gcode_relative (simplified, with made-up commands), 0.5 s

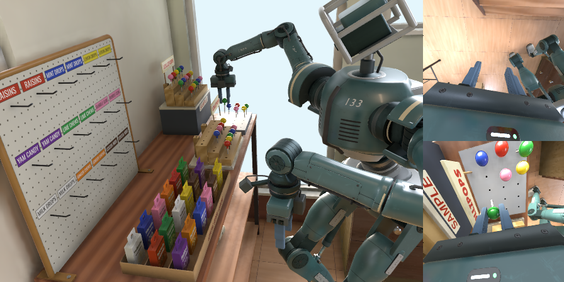R 200 -684 135, -1 0 -100, -83 56 1, 24. L 436 217 124, 0 0 -100, -72 -69 0, 53. Base. Camera 774 756 686, -29 -85 -44, -93 36 -9

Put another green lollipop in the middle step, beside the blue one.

T1 G91 G1 X52.7 Y91.0 Z47.0 A0.6 B0.6 C-0.5 S20.6
